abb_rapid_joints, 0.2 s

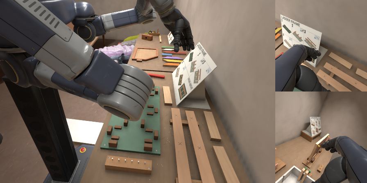R joints 23 94 32 115 -53 -113 -30, 275 -548 476, 37 -32 -87, 21 -89 41, 96, tips 15 -12 123, 21 106 124, 4 106 125, -13 107 122, -28 104 102. L joints 9 107 -67 83 66 -114 127, 526 6 393, 26 -37 -89, -59 -79 16, 96, tips 15 12 123, 21 -106 124, 4 -106 125, -13 -107 122, -28 -104 102. Torso joints 551. Base. Camera 408 -583 573, -7 83 -55, 99 10 3
T_ROB_R: MoveAbsJ [23.0,93.9,32.2,114.9,-53.5,-112.8,-29.8], vmax, fine, tool0;
T_ROB_R: g_MoveTo 96.0;
T_ROB_R: Set_thumb [15.0,-12.1,123.1];
T_ROB_R: Set_index [21.1,105.7,124.2];
T_ROB_R: Set_middle [3.9,106.3,125.3];
T_ROB_R: Set_ring [-12.6,106.7,121.6];
T_ROB_R: Set_little [-28.1,104.4,102.2];
T_ROB_L: MoveAbsJ [9.5,107.0,-66.6,82.6,65.6,-114.1,126.9], vmax, fine, tool0;
T_ROB_L: g_MoveTo 96.0;
T_ROB_L: Set_thumb [15.0,12.0,123.1];
T_ROB_L: Set_index [21.1,-105.7,124.2];
T_ROB_L: Set_middle [4.0,-106.2,125.3];
T_ROB_L: Set_ring [-12.6,-106.9,121.6];
T_ROB_L: Set_little [-28.2,-104.4,102.2];
Set_torso [551.2];
Set_base [0.0,0.0,0.0];

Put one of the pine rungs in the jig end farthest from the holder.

T_ROB_R: MoveAbsJ [28.3,88.9,21.8,109.9,-43.3,-111.7,-15.8], vmax, fine, tool0;
T_ROB_R: Set_thumb [14.9,-12.0,123.1];
